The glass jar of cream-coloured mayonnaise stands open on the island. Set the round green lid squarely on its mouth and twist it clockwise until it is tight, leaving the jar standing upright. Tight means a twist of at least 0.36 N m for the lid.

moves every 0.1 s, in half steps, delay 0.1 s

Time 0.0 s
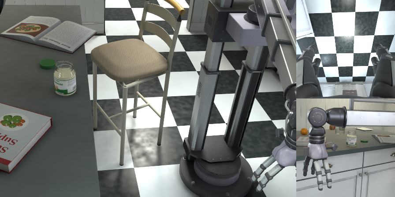C535 R618700441500600500598500520126t518426647i518574647m482574647r482426647e621639466

hold
R485500509500502500500t500506500i500494500m500494500r500506500
R462500525500506500500t500512500i500489500m500489500r500511500
R435500541500510500500t500511500i500489500m500489500r500511500
R418500553500512500500t500509499i500490499m500490499r500510499
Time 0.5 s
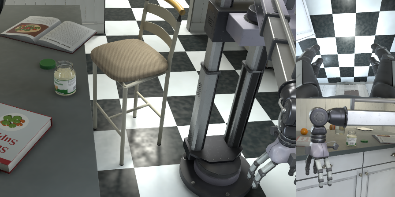C535 R612700445500600500599500517114t518435647i518565647m482565647r482435647e618639468

R408500558500514500500t500506500i500489500m500489500r500511500
R409500560500514500500t500505500i500489500m500489500r500511500
R409500560500516500500t500505500i500490500m500490500r500510500
R409500560500516500500t500507500i500496500m500496500r500504500
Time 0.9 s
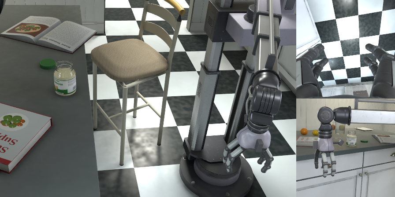C535 R592700458500600500600500507093t518444647i518552647m482552647r482448647e601639480

R407500560500514502500t500508500i500496500m500496500r500504500
R408500558502514502500t500501500i500493500m500493500r500507500
R407500560502514500500t500513500i500472497m500472497r500528497
R408500558500514500500t500501500i500500499m500500499r500499500
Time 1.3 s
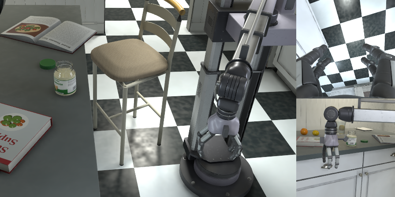C535 R572700471500600500600500495079t518450647i518545647m482545647r482456647e583639493

R409500560500514500500t500501500i500507500m500507500r500493500
R407500560500516502500i500514501m500514501
R410500557500514502500
R409500562500514500500
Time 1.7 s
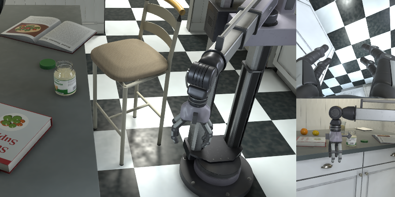C535 R551700484500600500599500484077t518453647i518546647m482546647r482455647e565639505

R411500563500514500500
R413500569502516502500r500499500
R418500573502516502500
R422500579500516500500
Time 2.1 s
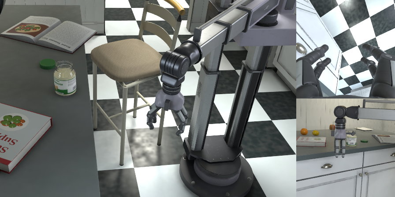C535 R532700499500600500596500472078t518453647i518547647m482547647r482454647e548639517

R426500582500516500500
R431500586500516502500
R435500588500514502500
R437500589500514500500
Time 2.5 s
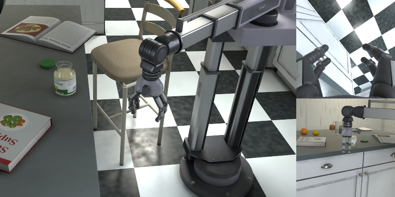C535 R516700517500600500592500461078t518453647i518547647m482547647r482453647e534639534

R439500589502516500500
R439500589502516500500
R437500591500516500500
R439500591500516500500
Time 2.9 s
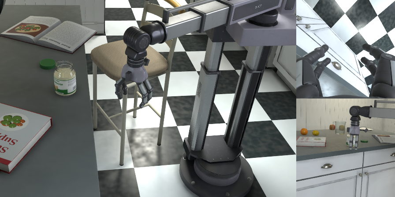C535 R502700537501600500587499451078t518453647i518547647m482547647r482453647e522639552

R439500591502516502500
R439500591502516502500
R437500591500516500500
R439500589500516500500
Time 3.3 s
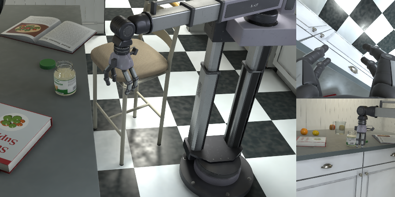C535 R489700558500600500580500440078t518453647i518547647m482547647r482453647e510639570

R437500591500516500500
R437500591502516502500
R439500589502514502500
R439500589500514500500
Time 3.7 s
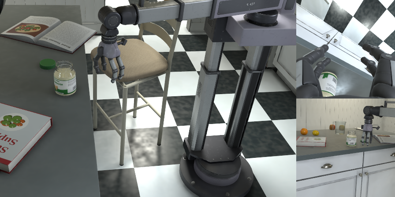C535 R475700578500600500572500431078t518453647i518547647m482547647r482453647e498639587

R437500587500516500500
R433500588502516500500
R428500582502514500500
R424500576500514502500
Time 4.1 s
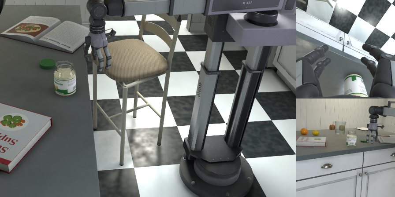C535 R460700597501600500564500423078t518453647i518547647m482547647r482453647e485639604

R415500563500512502500
R406500548500510500500
R396500533500508500500
R391500521502506500500
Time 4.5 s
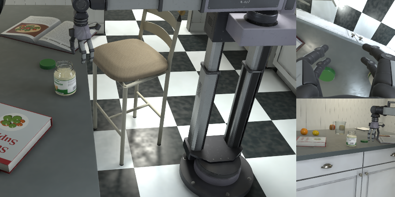C535 R441700610500600499557499418078t518453647i518547647m482547647r482453647e467639616

R392500509
R390500503500502502500
R394500501500504502500
R402500500
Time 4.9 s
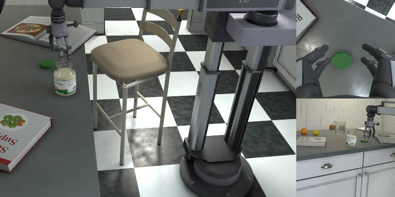C535 R416700613500600500554500416078t518453647i518547647m482547647r482453647e444639618

R420500499500502500500
R438500499
R462500499
R486500499
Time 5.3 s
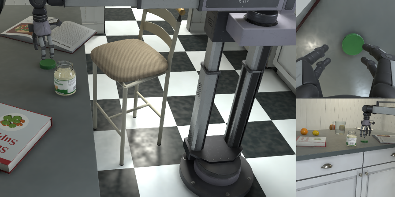C535 R400700612500600500553500415078t518453647i518547647m482547647r482453647e425639618

hold
R500500500
hold
hold
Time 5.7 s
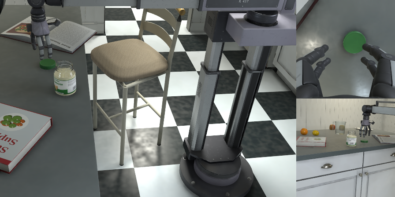C535 R399700612500600500553500415078t518453647i518547647m482547647r482453647e423639618

R525500484
R544500470500498500500
R534500477
R511500493
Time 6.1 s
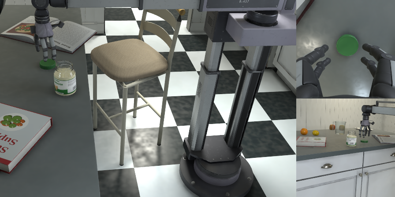C535 R405700608500600500554500416078t518453647i518547647m482547647r482453647e428639615

hold
hold
hold
R498510500e500510500
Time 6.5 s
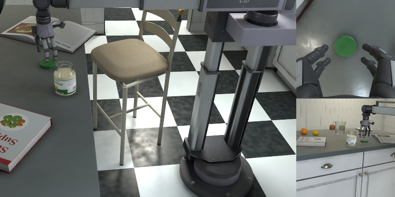C535 R405700608500600500554500416078t518453647i518547647m482547647r482453647e430639614

R498528500e500526500
R500542500e500540500
R500546500e502544500
R500542500e500542500
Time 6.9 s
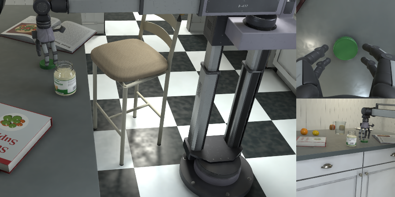C535 R405707608500600500554500416078t518453647i518547647m482547647r482453647e429644614

R500530500e500530500
R500512500
hold
hold
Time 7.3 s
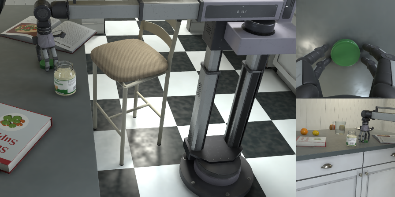C535 R405712608500600500554500416078t518453647i518547647m482547647r482453647e429651614

hold
Rr500501500
Rt500505500i500495500m500495500r500505500
hold
Rr500505500
Rt500504500i500495500m500495500r500505500
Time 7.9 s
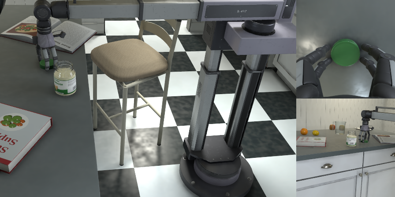C535 R405712608500600500554500416070t518457647i518543647m482543647r482457647e429650614

Rt500504500i500495500m500495500r500505500
Rt500504500i500495500m500495500r500505500
Rt500505500i500495500m500495500r500505500
Rt500505500i500495500m500495500r500505500
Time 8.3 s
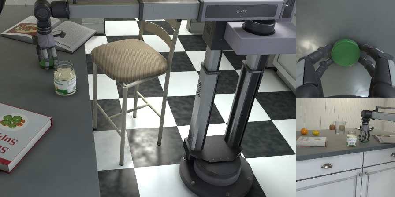C535 R405712608500600500554500416060t518462647i518538647m482538647r482462647e429650614

Rt500501500i500498500m500498500r500502500
Rt500506498i500489498m500490498r500510498
Rt500512497i500481496m500482496r500518496
Rt500515497i500478495m500478495r500521495
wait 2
R500500500
R500490500e500490500
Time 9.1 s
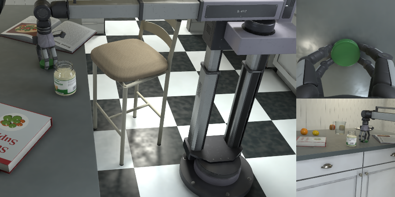C535 R405712608500600500554500416056t519464646i518536646m482536646r482464646e429650614

R500472500e500472500
R500456500e500460500
R500452500e500456500
R500456500e500456500
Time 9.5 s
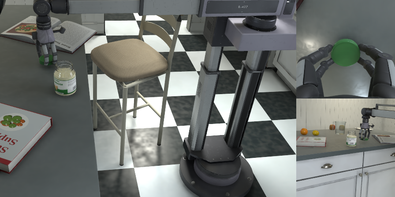C535 R405705608500600500554500416056t519464646i518536646m482536646r482464646e429645614

R500468500e502468500
hold
R500498500
hold
